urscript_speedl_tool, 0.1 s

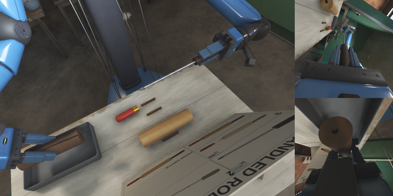R -351 452 152, 65 74 18, -41 14 90, 45. L 115 406 405, -88 1 -47, 10 -97 -21, 26. Base. Camera 541, -12 83 55, 99 14 0

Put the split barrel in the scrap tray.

speedl(in_tool([0.067, 0.016, 0.071, 0.00, 0.00, 0.00]), a=5) # right
rq_move(158) # right
speedl(in_tool([0.000, 0.000, 0.000, 0.00, 0.00, 0.00]), a=5) # left
rq_move(255) # left
set_base([0.000, 0.000, 0.00])
